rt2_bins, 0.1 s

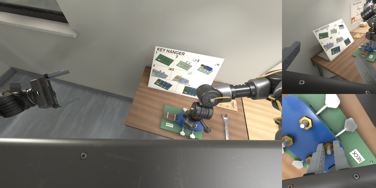R 307 -272 57, 0 0 -100, -74 68 0, 18. L 379 295 356, 47 -88 -7, -83 -41 -39, 110. Base. Camera 116 1 744, 50 0 -87, 1 -100 0

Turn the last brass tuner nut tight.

0 128 128 128 128 128 94 178 128 128 128 128 128 128 0 128 128 128
